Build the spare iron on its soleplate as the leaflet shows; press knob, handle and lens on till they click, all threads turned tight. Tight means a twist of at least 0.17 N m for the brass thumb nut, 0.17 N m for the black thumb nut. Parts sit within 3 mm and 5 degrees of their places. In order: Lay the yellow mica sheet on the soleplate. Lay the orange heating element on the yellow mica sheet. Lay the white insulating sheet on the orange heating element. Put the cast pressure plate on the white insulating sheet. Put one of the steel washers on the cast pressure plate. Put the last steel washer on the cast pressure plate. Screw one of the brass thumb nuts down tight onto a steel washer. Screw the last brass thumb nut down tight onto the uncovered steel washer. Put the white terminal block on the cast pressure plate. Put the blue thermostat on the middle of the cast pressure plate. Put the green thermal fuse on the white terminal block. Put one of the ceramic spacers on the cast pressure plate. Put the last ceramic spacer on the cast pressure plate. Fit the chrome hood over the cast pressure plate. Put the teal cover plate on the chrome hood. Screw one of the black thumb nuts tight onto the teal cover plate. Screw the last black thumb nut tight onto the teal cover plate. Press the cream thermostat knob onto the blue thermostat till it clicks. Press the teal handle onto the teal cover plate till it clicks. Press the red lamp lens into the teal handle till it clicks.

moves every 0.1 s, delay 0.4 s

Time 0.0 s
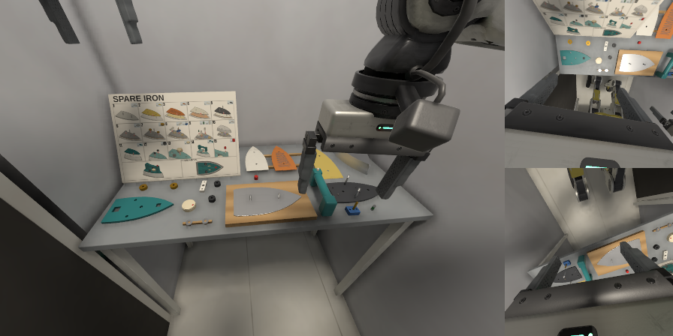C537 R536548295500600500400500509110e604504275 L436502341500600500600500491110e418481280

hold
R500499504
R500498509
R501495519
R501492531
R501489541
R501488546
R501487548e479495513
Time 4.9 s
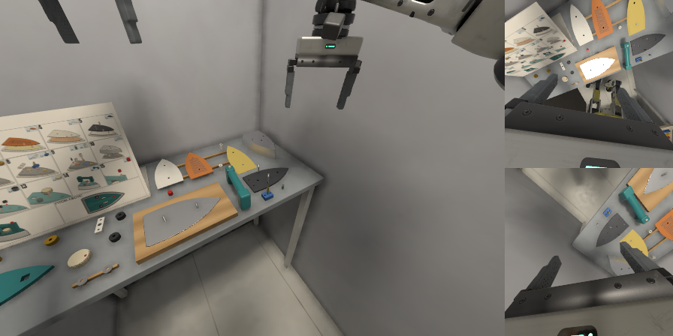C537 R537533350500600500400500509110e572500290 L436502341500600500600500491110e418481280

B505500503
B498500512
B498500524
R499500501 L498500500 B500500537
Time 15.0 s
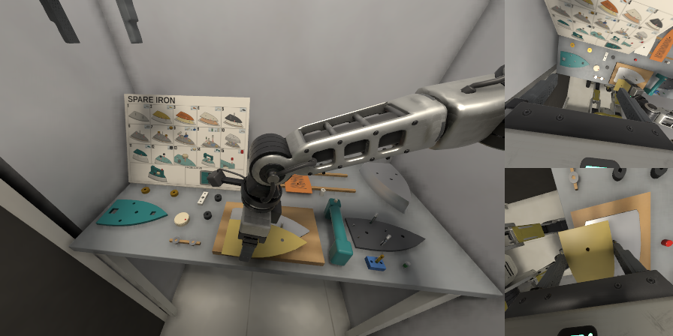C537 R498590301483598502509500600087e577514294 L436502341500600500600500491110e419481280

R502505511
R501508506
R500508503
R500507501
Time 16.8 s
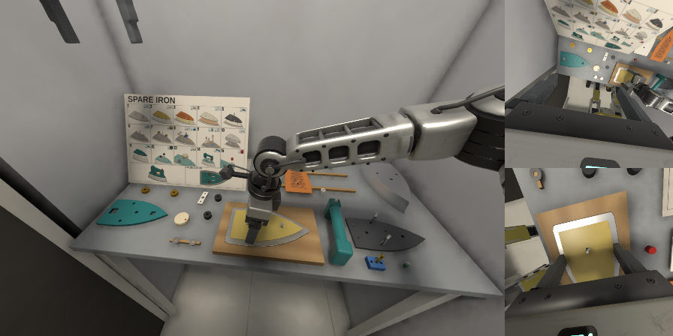C537 R501598313482598501509500600087e577521296 L436502341500600500600500491110e418481280

R500500500500500500513
hold
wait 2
R500497500
R501491501
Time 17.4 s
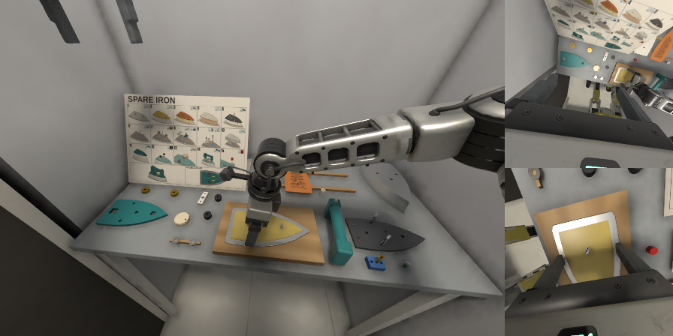C537 R501598313482598501509500600100e577521296 L436502341500600500600500491110e418481280

R505483505500495500500
R511476513500488499500
R518477522500481498500
R523485529500475497500
R527494532501471496500
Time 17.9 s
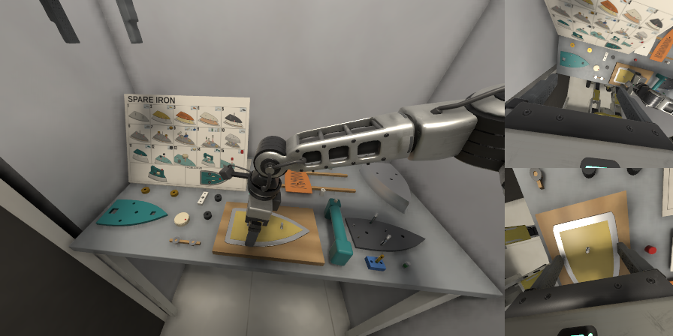C537 R501597313483598501509500600100e577521295 L436502341500600500600500491110e419481280

R528498533501469496500
R528500533501469497500
R527501533502470497500
R527501534503470497500
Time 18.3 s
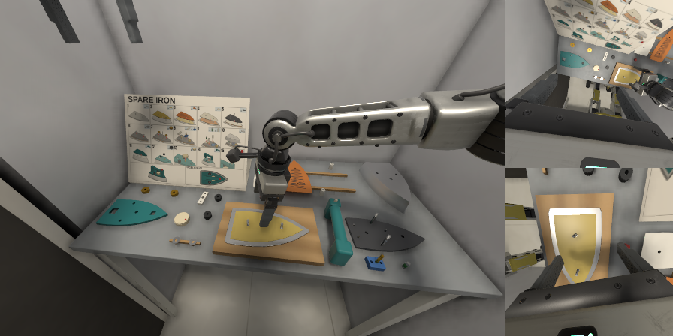C537 R508588322485599497483500599100e580519294 L436502341500600500600500491110e418481280

R527501534503469497500e493503502
R528501534503469498500e492503503
R528500535504470498500
R526501533504471498500
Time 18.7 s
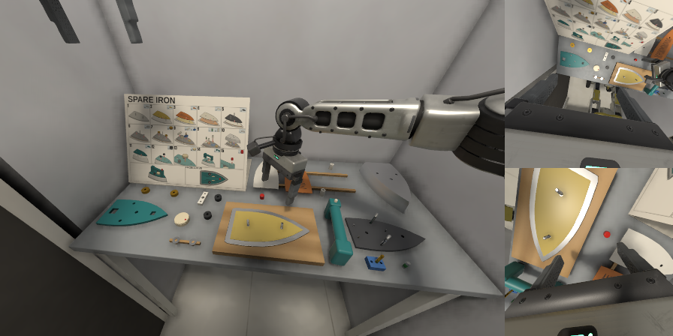C537 R520588336492599494442500582100e580523295 L436502341500600500600500491110e418481280

R523501531503473499500
R520503527503476499500
R516508521503481499500
R511512514502487499500
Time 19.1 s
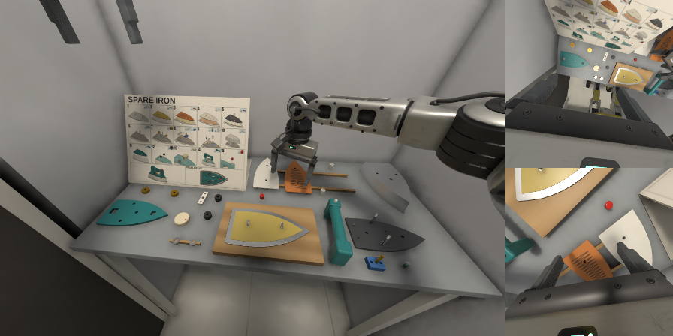C537 R532588351498600496413500549100e577525296 L436502341500600500600500491110e418481280

R506513508501494500500
R502511503500498500500
hold
hold
